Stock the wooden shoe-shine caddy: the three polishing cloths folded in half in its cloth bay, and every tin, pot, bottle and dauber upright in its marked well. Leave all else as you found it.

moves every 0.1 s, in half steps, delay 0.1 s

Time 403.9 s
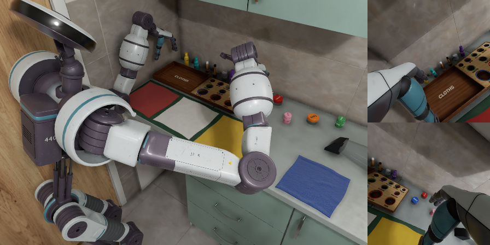C541 R564687515500600500571500570119t521486652i530630654m506630655e542679390 L463700630500600500429500430119t521513652i530370654m506370654e395732561

hold
B500498500
B500492500
B500483500
B500476500
B500471500
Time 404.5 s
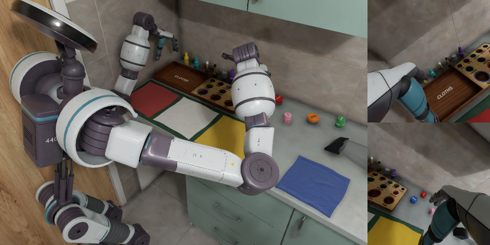C541 R567687511501600500571500570119t521486652i530630654m506630655e546679386 L467700626501600499429500430119t521513652i530370654m506370654e399732556

B500469500
B500470500
B500474500
B500479500
B500487500
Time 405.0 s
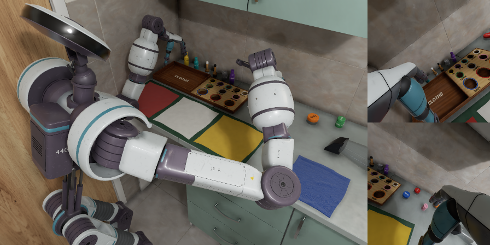C541 R579687499500600501571500570119t521486652i530630654m506630655e557679375 L478700615500600500429500430119t521513652i530370654m506370654e410732546

B500495500
hold
hold
hold
hold
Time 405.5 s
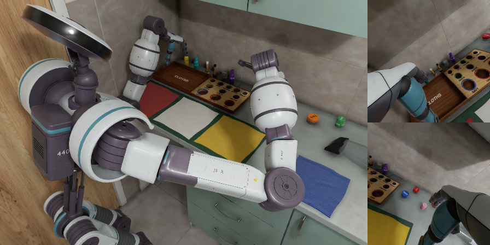C541 R579687499500600500571500570119t521486652i530630654m506630655e558679374 L478700614500600500429500430119t521513652i530370654m506370654e411732545

hold
hold
hold
hold
hold
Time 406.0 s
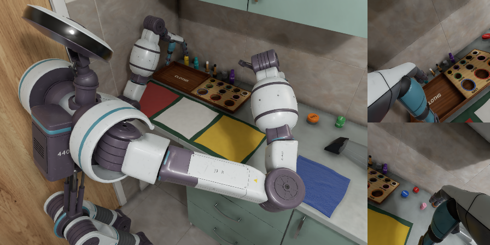C541 R579687499500600500571500570119t521486652i530630654m506630655e558679374 L479700614500600500429500430119t521513652i530370654m506370654e411732545

R489504504500498500500t500501500 L498500489t500499500e489502502
R478506510500496500500i500499501m500498500 L498500479i500501501m500502500e479506504
R465510514500494500500t500503501i500498501m500499500 L493500472502498500500t500497501i500502501m500501500e468508508
R456512518500492500500m500499500 L492502468502496502500m500501500e462508509
R449516521500492500500t500503501i500498500 L491504460t500497501e473512501
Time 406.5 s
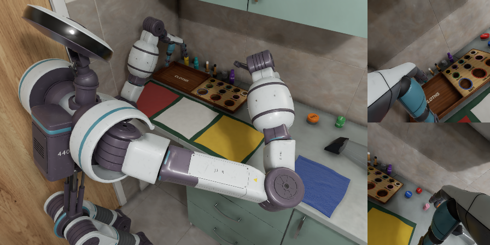C541 R572689502500600500568499573119t521489653i530627654m506629654e557681376 L477700608499600501430500429119t521511653i530373654m506371654e405734546

R443518524500490500500t500504501m500498500 L490504455500498500500t500496501i500501500m500502500
R438524525500490502500i500497500m500495500 L491508449500496502500i500504500m500505500
R438522527500490500500t500503500i500496500m500495500 L494506448500496502500t500497500i500505500m500505500
R438526527500488500500t500503500i500495500m500495500 L493510450500496502500t500497500i500504500m500505500
R438526525500488502500i500497500m500499500 L491510451502496502500t500497500m500501500e470512496
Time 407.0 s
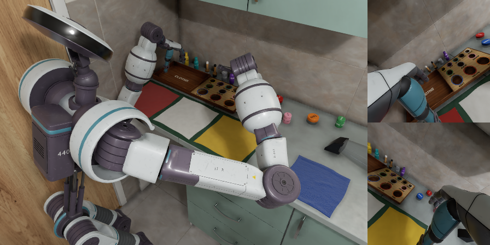C541 R556695509501600500560499580109t522494654i530622654m506624654e557685382 L475702595498600502432500427109t522506654i530378655m506376654e402739541

R440526525500490502500t500515502i500490502m500494500 L491510453502496502500t500485502i500510502m500506500e443500520
R440528525500490500500t500501500i500497500m500497500 L492512456500496502500t500499500i500503500m500503500e433494530
R444530524500490500500t500502499i500497500m500495500 L494516458498496502500t500498499i500504500m500505500e439492529
R447530522500490500500t500498498i500499499m500495500 L496516458500496502500t500501499i500499499m500502500e446490524
R452534519500490502500t500501499m500495500 L497516461t500485501i500509501m500506500e453492522
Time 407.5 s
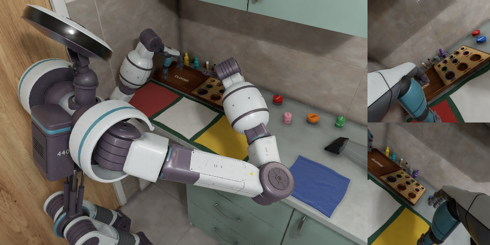C541 R541703515500600500553500585097t522500653i530616655m506618654e556691389 L473705583496600504435500424097t522500654i530384655m506382654e386738547

R453532520500492502500t500504500i500496500m500495500 L497516463500498500500t500501500i500501500m500502500e460490519
R453532520500492500500t500505501m500499500 L497518465500496500500t500500499i500503499m500505500e467492514
R454532518500492500500t500514501i500492501m500496500 L498518467498496500500t500503499i500500499m500505500e474494509
R456536516500492500500t500501500i500499500m500499500 L500524467498496500500i500503499e480500500
R458538516500492500500t500501499i500497499m500495500 L497530471500496502500t500496500i500505500m500505500e481506492
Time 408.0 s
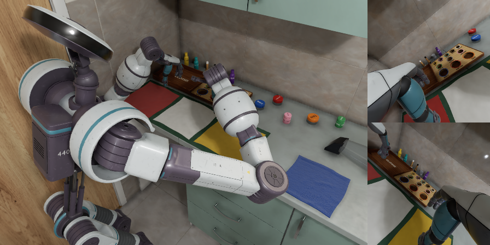C541 R530711519500600500547500588082t522509654i530609655m506613654e554695393 L474710574496600504437500422088t522496653i530388654m506388654e379737550

R453536520500492500500t500500499i500498499m500495500 L491532474502496502500i500505500m500505500
R450536519500492500500i500496500m500495500 L487538473500496500500t500496500i500506500m500505500
R452540517500492500500t500505500i500495500m500495500 L486544475500494500500t500496500m500505500
R498492502500502498500t500505500i500495500m500495500 L493498505500500498500i500505500m500505500 B500500500
R515476497t500505500i500495500m500495500 Lt500496500i500504500m500505500
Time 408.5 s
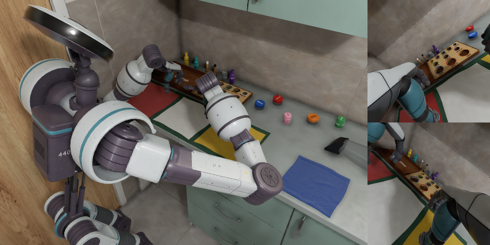C541 R520721523500600500540500591075t522510653i530604654m506606654e551701398 L474715568495600505439501421075t522491653i530396654m506395654e376739548

R506484501500502500500m500499500 Lt500496500
Rt500516499i500489499m500495499
Rt501529496i500481498m500490498 Lt499500500i500501500
R495496503t502534494i500479497m500487498 L495500505t500486499i500510499m500505499
Rm500490499 Lt501472496i500518498m500509498e505504495
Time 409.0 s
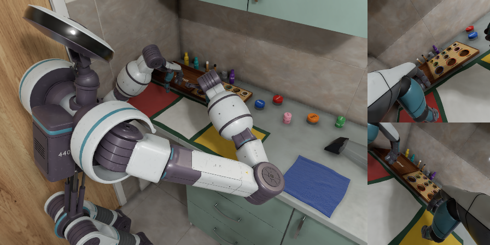C541 R523718522500600500542500591039t522533651i530588653m506596653e552700397 L474715568495600505439501421068t521487653i530400654m506399654e376739548

Rt501510497i500494499 Lt503464493i500522497m500512498
Ri500499500 L498500502t502472493e506508489
Rt500499500 Lt501486496i500507498m500504499e506508491
Lt500496500i500501500
Lt500501501
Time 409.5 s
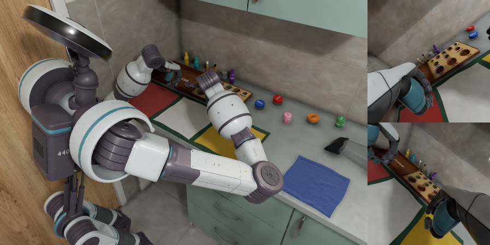C541 R522718523500600500542500591015t524549647i530579652m506589652e552700397 L473715569495600505439501421012t524449646i530423651m506412652e378741546

hold
Rt498480506i500509503m500499502 Lt498522506i500490503m500501503
Rt498476506i500513503m500502502 Lt498525506i500487503m500497503
Rt498476504i500514502m500506501 Lt498525504i500485502m500494502
Rt499484501i500512500m500509500 Lt499516501i500488501m500490500
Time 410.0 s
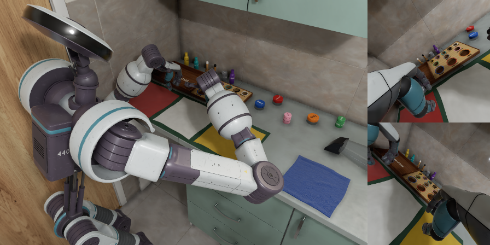C541 R522718523500600500542500591044t522527653i530590655m506591654e552700397 L473715568495600505439501421043t522473653i530410654m506409655e378740546

Rt500488500i500510500m500510500 Lt500512500i500489500m500490500
Li500493500
hold
hold
hold
L503506496e493496505
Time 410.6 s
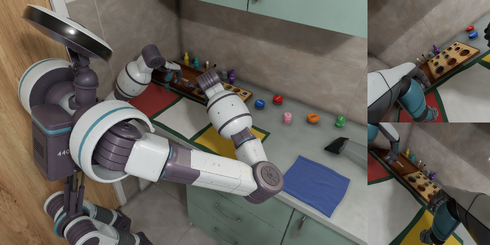C541 R522718523500600500542500591065t521515653i530600655m506601654e552700397 L473715568495600505439501421065t521485653i530399655m506399655e378740546

L507518487502498500500e481490515
L510532480502496500500e465482524
L500500502500500500500
hold
hold
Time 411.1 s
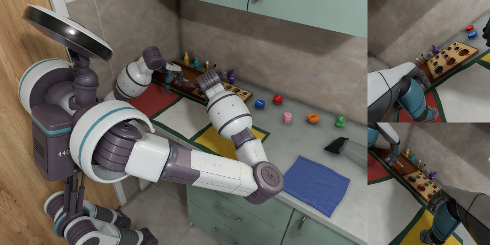C541 R522718523500600500542500591065t522515653i530600655m506601654e552700397 L474716567495600505439501420065t521485653i530399655m506399655e377740547

hold
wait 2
B500497500
B500489500
B500482500
B500478500
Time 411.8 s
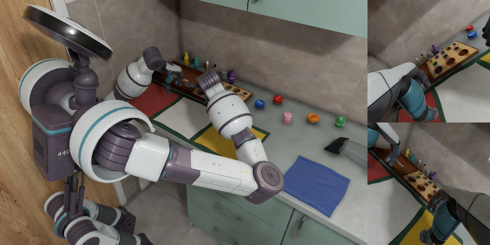C541 R523718522500600499542500591065t522515653i530600655m506601654e553700395 L475717567495600505439501420065t521485653i530399655m506399655e378740546

B500479500
B500486500
B500494501
B499495507
B498490517
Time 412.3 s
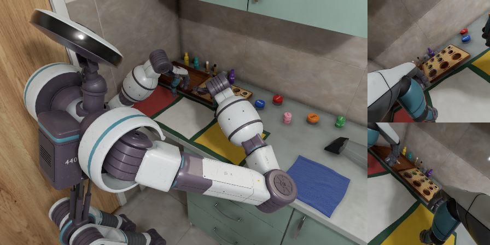C541 R530718515500600500542500591065t522515653i530600655m506601654e560700390 L482716560495600505440501420065t521485653i530399655m506399655e384740539

B497482527
B497475535
B496470542
B496467546
B496466549
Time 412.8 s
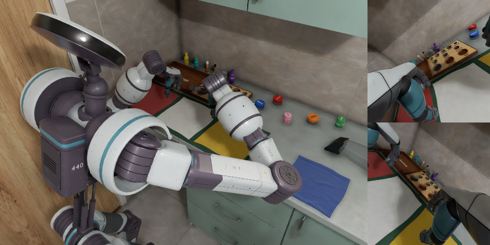C541 R524718520500600500531500595065t522515653i530600655m506601654e570700400 L471716558494600504450501414065t521485653i530399655m506399655e375740524

B496466549
B495468547
B496470542
B497474536
B497480529
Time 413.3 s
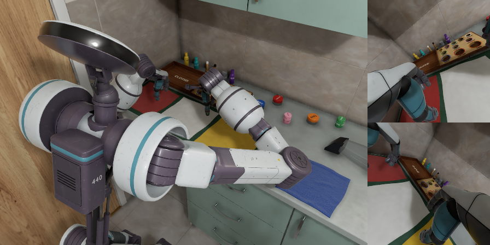C541 R516718526500600500514500599065t522515653i530600655m506601654e581700415 L456716554494600503465501406065t521485653i530399655m506399655e369740505

B498487520
B499494509
hold
hold
R498508502500502500500t500501500i500499500m500499500 L506508503500502500500t500499500i500502500m500501500 B500500500
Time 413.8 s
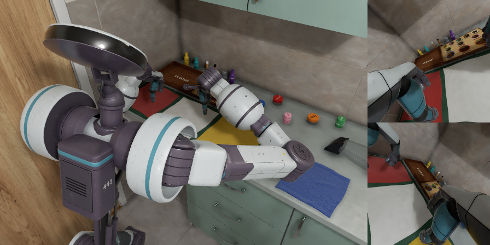C541 R513718527500600500509500600065t522515653i530600655m506601654e583700419 L452716553494600503470501405065t521485653i530399655m506399655e367740500

R496516501500506500500t500502500 L516518503500506500500t500498500m500502500
R496526501500508500500t500504500i500498500 L524528505500508500500i500502500
R491530502500508500500t500508500i500496500m500498500 L529532510500510500500t500498500
R489534504500510500500t500501500i500499500m499500500 L531534510500512500500t500497500i500502500
R489534504502510502500t500505500i500496500m500498500 L531536508500512500500t500493500i500505500m500502500
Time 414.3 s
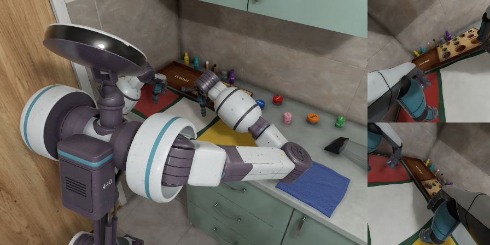C541 R512723528500600500514500599060t522519653i530598655m506600654e582702419 L457722554493600503465501406061t522483653i530401655m506401655e368741499

R491534504502510502500t500498500i500501500 L529536508500512500500t500499500i500501500m500501500
R493534503500510500500i500499500 L531536508500512500500t500495500i500504500m500503500
R491534502500510500500i500501500m500499500 L531536510500512500500t500502500i500499500m500501500
R489534504500510500500t500499500i500499500m500499500 L529536510500512500500i501500500m500501500
R491534504500510500500t500503500i500498500 L529536508500512500500i500499500
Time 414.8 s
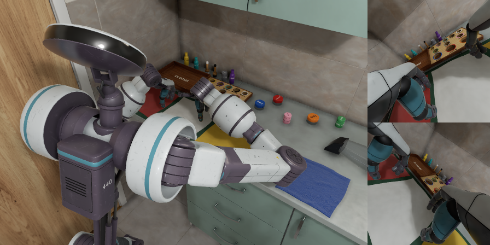C541 R509733529498600500525500597058t521519653i530597655m506598654e578709420 L466732557492600504453500411054t522478653i530405655m506404655e369743497

R491532502500510500500t500507500i500496500m500499500 L529534508500512498500t500501500m500501500
R492528500500508500500t500501500i500499500 L525528507500510498500
R493520503502506500500i500501500m500499500 L517520505500506500500
R498510502502504500500 L507510503
Rt500498500 L502504500
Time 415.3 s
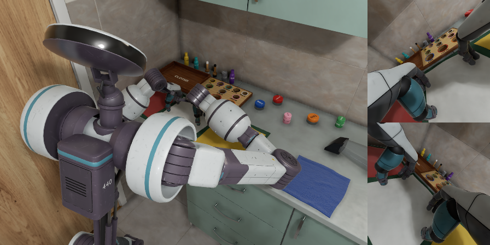C541 R507740530498600500532500595054t521521653i530595655m506596654e575712420 L472740558492600504446499416056t522480653i530404655m506404655e371744496

hold
L500500500
hold
Le515514485
Le535528466
